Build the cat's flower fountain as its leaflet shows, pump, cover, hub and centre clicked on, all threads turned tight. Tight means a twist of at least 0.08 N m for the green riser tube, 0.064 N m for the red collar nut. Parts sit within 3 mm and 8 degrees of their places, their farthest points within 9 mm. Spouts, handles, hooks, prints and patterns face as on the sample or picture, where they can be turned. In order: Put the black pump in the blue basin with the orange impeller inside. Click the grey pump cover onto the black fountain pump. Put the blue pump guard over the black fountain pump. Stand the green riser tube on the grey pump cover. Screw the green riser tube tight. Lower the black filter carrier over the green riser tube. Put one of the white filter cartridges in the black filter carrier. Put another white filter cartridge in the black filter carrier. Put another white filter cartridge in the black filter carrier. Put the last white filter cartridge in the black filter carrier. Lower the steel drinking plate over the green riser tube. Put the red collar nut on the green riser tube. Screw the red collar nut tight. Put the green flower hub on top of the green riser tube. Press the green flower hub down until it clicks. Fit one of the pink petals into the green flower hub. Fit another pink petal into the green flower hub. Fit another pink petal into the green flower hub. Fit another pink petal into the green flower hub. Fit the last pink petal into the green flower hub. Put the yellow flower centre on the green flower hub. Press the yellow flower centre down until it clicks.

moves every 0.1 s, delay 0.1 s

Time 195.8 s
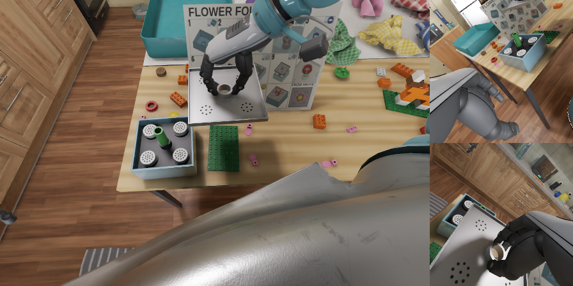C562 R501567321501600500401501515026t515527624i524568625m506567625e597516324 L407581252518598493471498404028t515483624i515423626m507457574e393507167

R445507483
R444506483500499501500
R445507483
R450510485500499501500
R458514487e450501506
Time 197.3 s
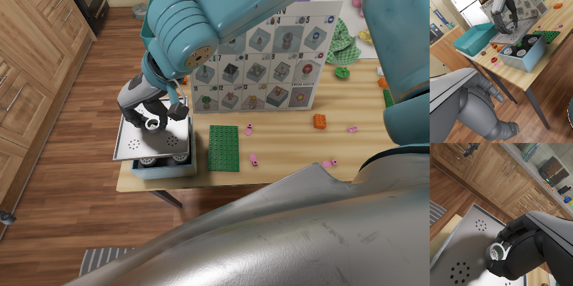C562 R466580309504600499401504513026t515527624i524567625m506567625e554514335 L407581252518598493471498404028t515483624i515423626m507457574e394507166

R497502499499500493500
R498503500
R499504500
R501503500
R502501499
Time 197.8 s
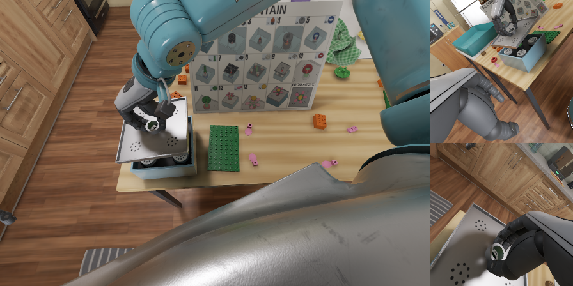C562 R466582309510599498401510513026t515526624i524567625m506567625e550514335 L407581252518598493471498404028t515483624i515423626m507457574e394507166

R503500499
R503500500
R503500500501500503500
R502500500501500506500
R502500500501500507500
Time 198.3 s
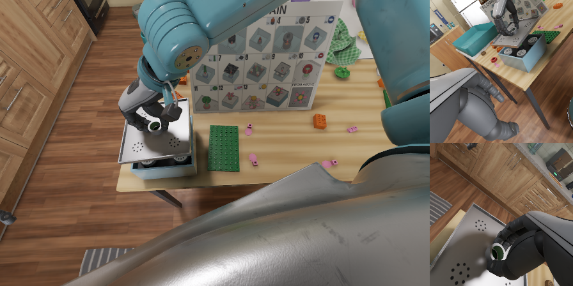C562 R467582309506600499401506513026t515526624i524567625m506567625e553515336 L407581252518598493471498404028t515483624i515423626m507457574e394507166

R502500500501500507500
R501502499
R500504499500500502500
R500505500
R500505500
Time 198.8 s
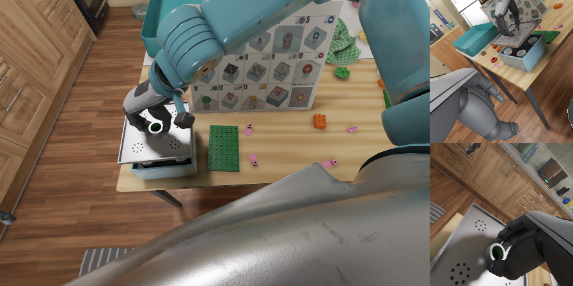C562 R467584309499600500401499513026t515526624i524567625m506567625e556518336 L407581252518598493471498404028t515483624i515423626m507457574e394507166

R500506500
R500506500
R500506500e498502500
R500506500e499499500
R500505500e498503500
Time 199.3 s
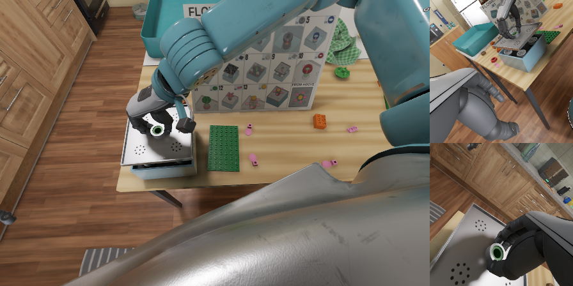C562 R467587309499600500401499513026t515526624i524567625m506567625e555520337 L407581252518598493471498404028t515483624i515423626m507457574e393507166

R500505500e500505501
R500506500e500504501
R500505500
R500505500
R500506500
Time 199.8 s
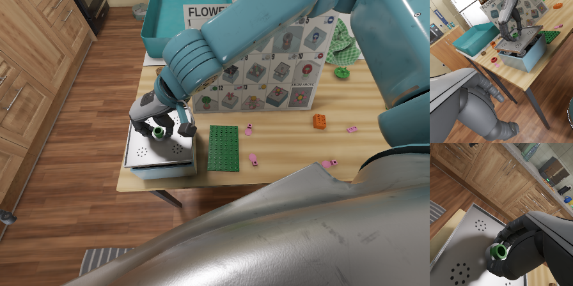C562 R467590309499600500401499513026t515526624i524567625m506567625e555522337 L407581252518598493471498404028t515483624i515423626m507457574e393507167

R500506500
R500505500
R500505500
R500506500
R500506500
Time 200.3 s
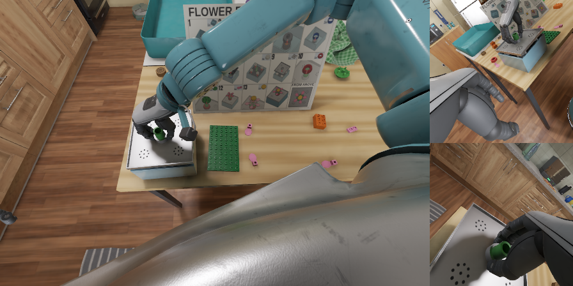C562 R467594309499600500401499513026t515526624i524567625m506567625e555525337 L407581252518598493471498404028t515483624i515423626m507457574e393507166

R500505500
R500505499
R500505499
R500503500
hold
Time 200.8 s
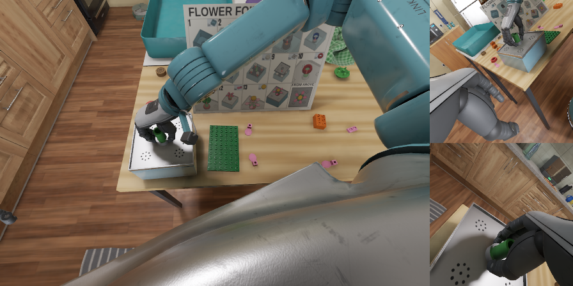C562 R467596309499600500401499513026t515526624i524567625m506567625e554527337 L407581252518598493471498404028t515483624i515423626m507457574e393507166

hold
R500501500t502515496i498491497m500493497
Rt501505499i499497499m500498499
Rt500499500i500501500m500501500
R501499500t500499500i500501500m500501500
R501487500t500498500i500502500m500502500
R500472500t500498500i500502500m500502500
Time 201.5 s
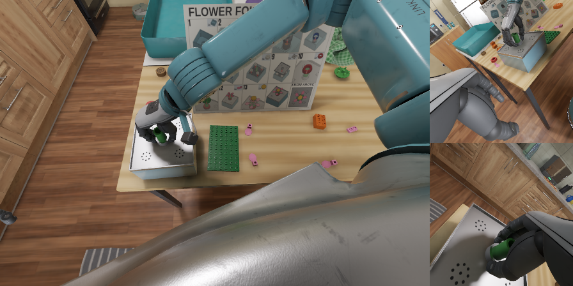C562 R467595309499600500401499513030t515524624i524570625m506569625e555526337 L407581252518598493471498404028t515483624i515423626m507457574e393507166

R499459502t500494500i500505500m500505500e504469495
R497456506t500490500i500510500m500510500e506466494
R492466516500501500500
R486483526
R482504534500502500500
